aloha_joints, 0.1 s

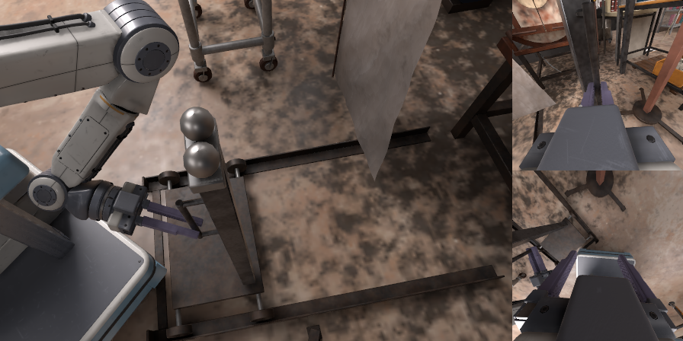R joints -42 31 104 0 45 42, 600 106 764, 0 0 -100, 0 -100 0, 80. L joints 72 99 140 -53 -113 -45, 526 357 593, 89 36 -27, 37 -93 0, 12. Torso joints 526. Camera 755 274 1186, -30 35 -88, 82 57 -5
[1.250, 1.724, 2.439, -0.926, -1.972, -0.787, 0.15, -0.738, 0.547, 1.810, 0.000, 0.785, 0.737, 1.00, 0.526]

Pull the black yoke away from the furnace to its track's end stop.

[1.306, 1.746, 2.455, -0.974, -1.941, -0.856, 0.44, -0.738, 0.548, 1.809, 0.000, 0.785, 0.737, 1.00, 0.526]
